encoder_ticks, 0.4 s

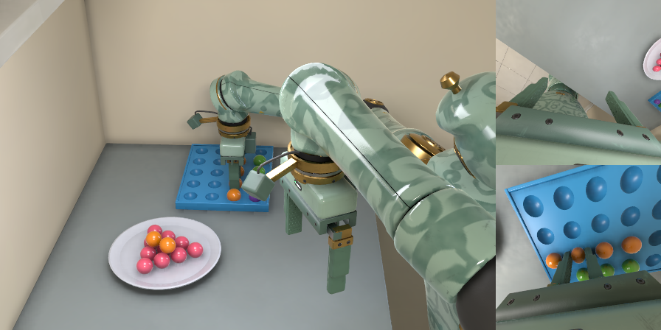R joints -35 65 71 104 130 -137 67, 317 -615 29, 0 -1 -100, -42 -91 1, 26. L joints 149 1 -86 83 -91 121 -135, 407 -66 282, 0 0 -100, 0 -100 0, 110. Torso joints 153. Base. Camera 704 502 813, -30 -79 -53, -93 36 -1
1645,2782,2859,3236,3531,486,2805,26,3743,2054,1069,2994,1008,3425,517,110,153,0,0,2048

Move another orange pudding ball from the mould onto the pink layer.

1585,2831,2950,3237,3632,425,2828,24,3742,2055,1069,2994,1008,3425,516,110,153,0,0,2048
